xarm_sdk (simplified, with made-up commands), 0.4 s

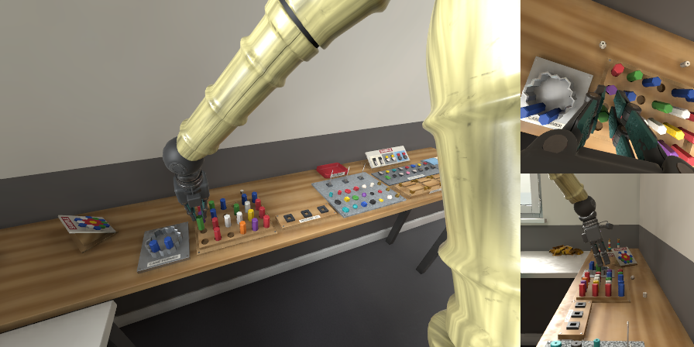R 619 87 93, 29 5 -95, 18 -98 0, 17. Camera 138 -17 511, 83 -16 -53, -19 -98 0
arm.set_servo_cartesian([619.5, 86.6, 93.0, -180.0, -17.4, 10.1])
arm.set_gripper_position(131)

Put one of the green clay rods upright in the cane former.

arm.set_servo_cartesian([604.0, 138.3, 133.6, -180.0, -17.5, 9.6])
arm.set_gripper_position(103)
